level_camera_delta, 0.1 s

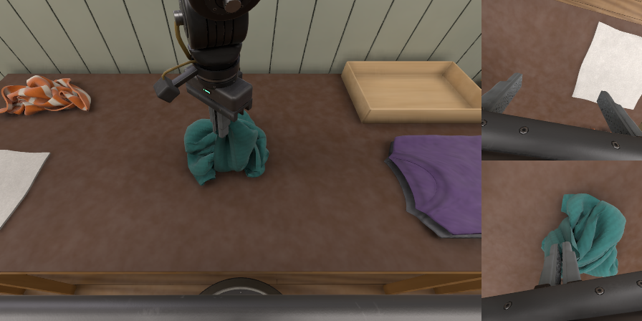R -40 327 313, -3 100 2, -76 -3 65, 5. L -462 250 229, 0 100 0, -100 0 0, 110. Base. Head 0 54. Camera 509, 0 81 58, 100 0 0

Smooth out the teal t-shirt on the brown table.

R502473509504518505495 L500500500 B500500500 E499500
